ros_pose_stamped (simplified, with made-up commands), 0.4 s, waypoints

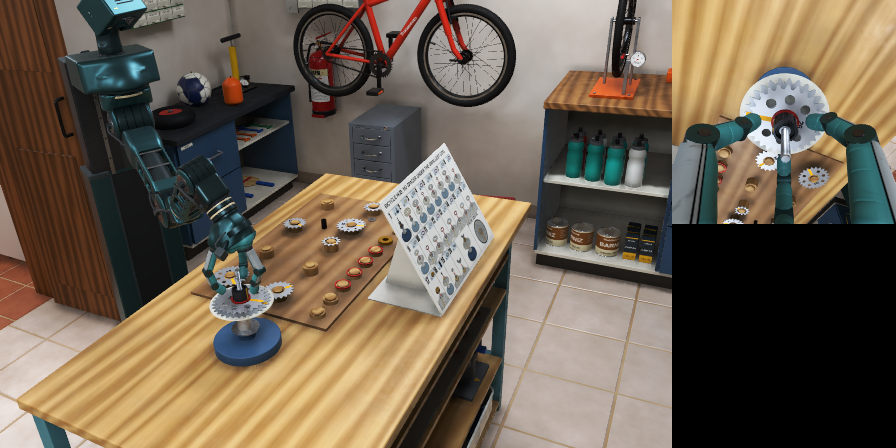R 676 -2 165, -1 0 -100, -93 -38 0, 60, tips 0 -39 153, 33 19 153, -33 19 153. Base. Camera 1751 -420 849, -76 47 -45, 56 83 -7
pose: {position: {x: 0.6765, y: -0.0017, z: 0.1653}, orientation: {x: 0.830, y: -0.558, z: -0.002, w: 0.001}}
gripper: {position: 0.0603}
thumb: {thumb_x: 0.0000, thumb_y: -0.0393, thumb_z: 0.1528}
index: {index_x: 0.0329, index_y: 0.0190, index_z: 0.1529}
middle: {middle_x: -0.0330, middle_y: 0.0191, middle_z: 0.1527}
base: {forward: 0.0000, left: 0.0000, turn_left: 0.000}

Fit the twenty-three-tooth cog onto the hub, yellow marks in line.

pose: {position: {x: 0.6754, y: -0.0012, z: 0.2243}, orientation: {x: 0.830, y: -0.558, z: -0.003, w: 0.001}}
gripper: {position: 0.1049}
thumb: {thumb_x: 0.0000, thumb_y: -0.0611, thumb_z: 0.1529}
index: {index_x: 0.0530, index_y: 0.0301, index_z: 0.1530}
middle: {middle_x: -0.0520, middle_y: 0.0297, middle_z: 0.1527}
